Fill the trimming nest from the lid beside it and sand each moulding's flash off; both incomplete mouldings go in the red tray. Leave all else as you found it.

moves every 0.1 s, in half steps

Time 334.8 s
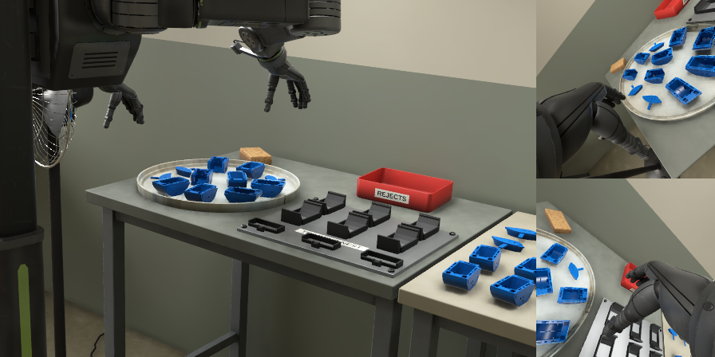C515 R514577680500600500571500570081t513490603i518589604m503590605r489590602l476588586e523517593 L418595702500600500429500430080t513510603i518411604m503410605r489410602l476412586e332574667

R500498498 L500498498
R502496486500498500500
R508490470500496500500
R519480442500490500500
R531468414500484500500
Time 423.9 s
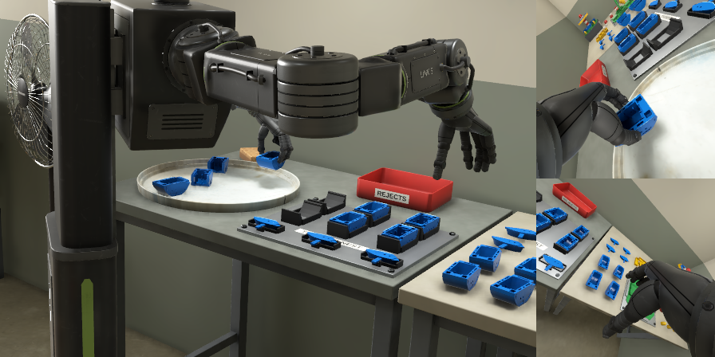C515 R580574540500600500573500569081t513490603i518589604m503590605r489590602l476588586e517534464 L512616713497600502413496550041t513489605i520435605m506435605r492466548l482466543e430539707

L582498381502510506500m499508498r499499499l500499499
L582498381502510506500
L582498381504510506500
L582498381504510504500e592518505
L580498383504508504500r500499500e600514501
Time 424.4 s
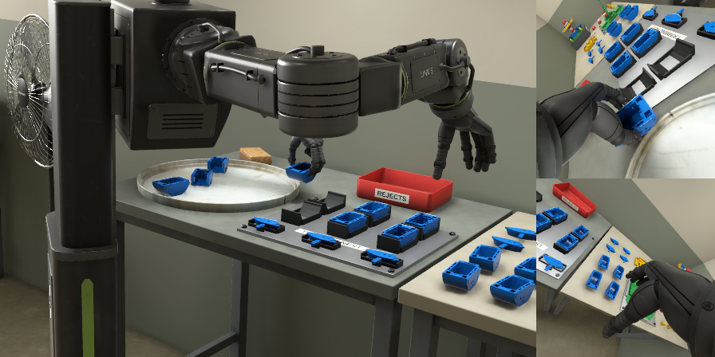C515 R580574540500600500573500569081t513490603i518589604m503590605r489590602l476588586e517534464 L530617687492600505418490556041t513489605i520435605m505435605r491465547l482465543e445544709

L576506387502508504500
L570516397502508502500
L551528425
L529534454500502500500
L512526480
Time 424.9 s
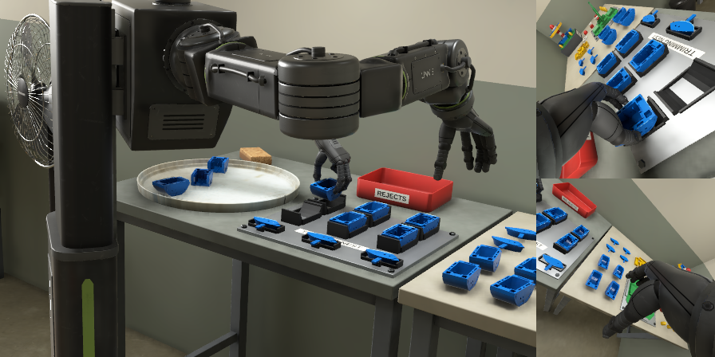C515 R581574540500600500573500569081t513490603i518589604m503590605r489590602l476588586e517534464 L543622670490599507421488559041t513489605i520435605m505435605r491464547l482465543e464548707

L502514492500500500500
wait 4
L498498502
hold
L498498502
hold
hold
L498500500500500502500
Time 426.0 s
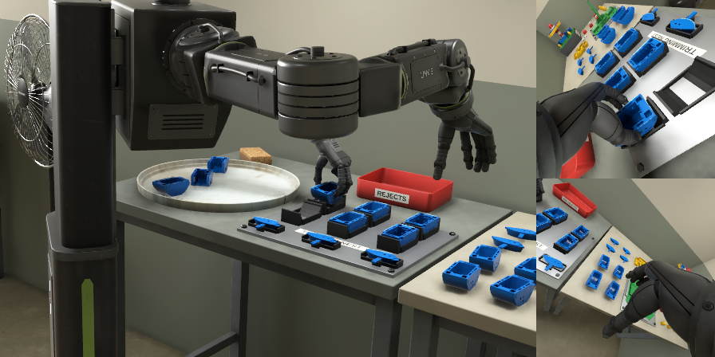C515 R580574540500600500573500569081t513490603i518589604m503590605r489590602l476588586e517534464 L543623669490599507421488560041t513489605i520435605m505435605r491464547l482465543e466549707

L498502500498502504500
L498506500
L498510500
L500510498500500498500
L500508498498500496500
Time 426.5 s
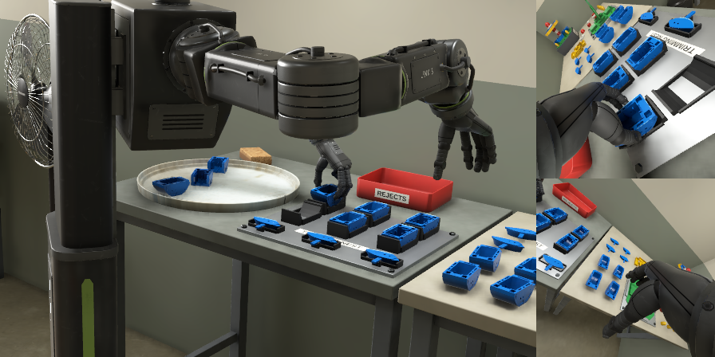C515 R580574540500600500573500569081t513490603i518589604m503590605r489590602l476588586e517534464 L543624669489599506421487560041t513489605i520435605m505435605r491464547l482465543e467550706

L498510500494500490500
L494514502490500486500
L492514504490500486500
L492512506492500488500t500488498i499506499m500506499
Lt500496500i500502500m500502500
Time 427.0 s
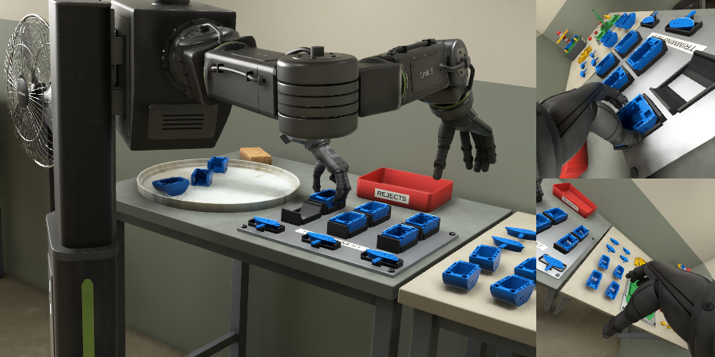C515 R580574540500600500573500569081t513490603i518589604m503590605r489590602l476588586e517534464 L543627670497600501421497561041t512489605i520435605m505435605r491464547l482465543e463551707

Lt500501500i500499500m500499500
Lt500501500i500499500m500499500
Lt500502500i500498500m500498500
Lt500502500i500498500m500498500
Lt500505500i500494500m500495500r500500501l500500501
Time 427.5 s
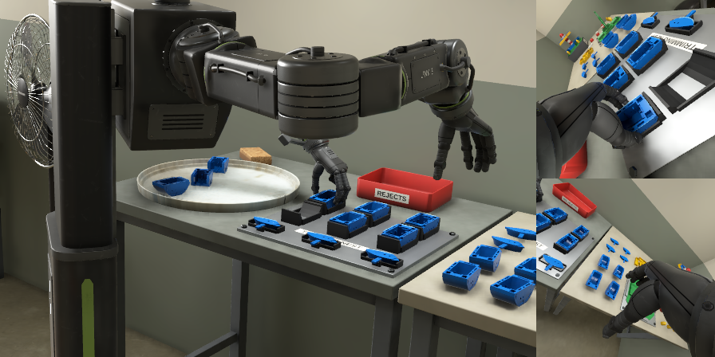C515 R580574540500600500573500569081t513490603i518589604m503590605r489590602l476588586e517534464 L543628670498600500421499561046t512492605i520432605m505432605r491464547l482465543e463552707

Lt500503500m500495500r500501504l501502502
Lr500501503l500501504
Lr500501506l500501503
Lr500501504
Lr500501504l500500503
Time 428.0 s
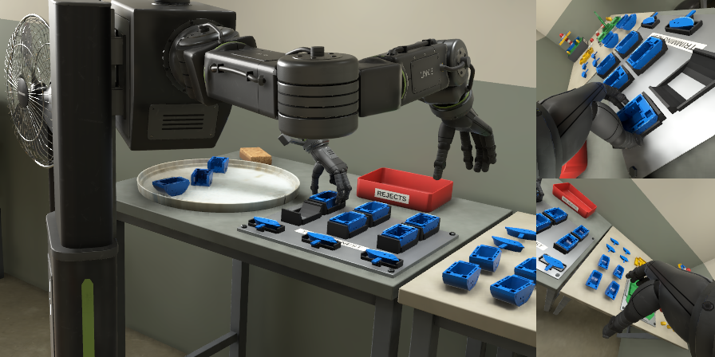C515 R580574540500600500573500569081t513490603i518589604m503590605r489590602l476588586e517534464 L543628670498600500421499561054t512495605i520427605m505428605r492466554l482467546e463552707

Lr500500502
hold
Ll501500501
hold
hold
Ll500500501
L498500498
hold
hold
L498498498
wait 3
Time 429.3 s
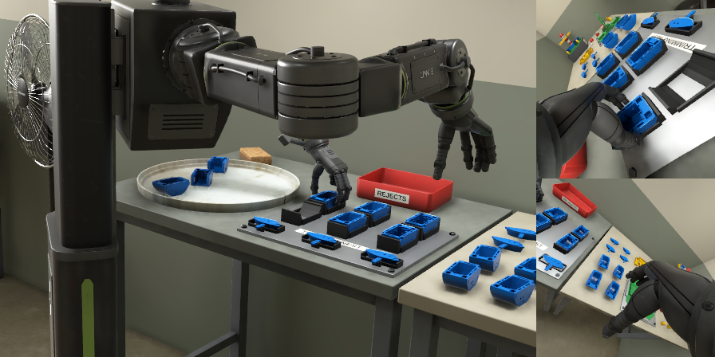C515 R580574540500600500573500569081t513490603i518589604m503590605r489590602l476588586e517534464 L543628670498600500421499561054t512495605i520427605m505427605r492466556l482467550e463552707

L492480500t500501500i500498500m500498500
L482462502
L452456511
L418462517498502500500
L384476526498504500500
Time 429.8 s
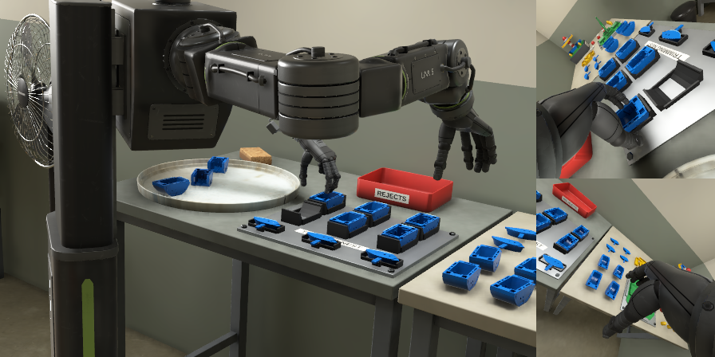C515 R580574540500600500573500569081t513490603i518589604m503590605r489590602l476588586e517534464 L533621672498600500421499561057t512495605i520425605m505426605r492466556l482467550e454548709

L364488528498506500500
L354498530500508500500
L352500532500508500500
L352502532500508500500
L352502532500506500500e383450462
